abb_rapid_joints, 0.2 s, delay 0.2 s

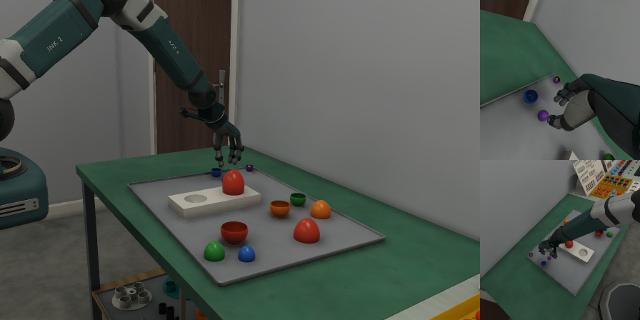R joints -5 42 94 7 0, 699 69 70, 0 0 -100, 100 9 0, 31, tips 15 25 124, 24 70 125, 6 72 125. Torso joints 599. Base. Camera -111 -878 440, 65 71 -28, 75 -67 3
MoveAbsJ [-4.8,42.4,93.8,6.9,-0.2], vmax, fine, tool0;
g_MoveTo 30.5;
Set_thumb [15.0,25.1,124.2];
Set_index [23.6,69.6,125.3];
Set_middle [6.5,71.7,125.1];
Set_torso [599.4];
Set_base [0.0,0.0,0.0];

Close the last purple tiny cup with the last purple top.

MoveAbsJ [-4.9,45.0,93.7,4.3,-0.2], vmax, fine, tool0;
g_MoveTo 31.0;
Set_thumb [15.1,23.4,124.2];
Set_index [23.6,69.4,125.3];
Set_middle [6.6,70.2,125.0];
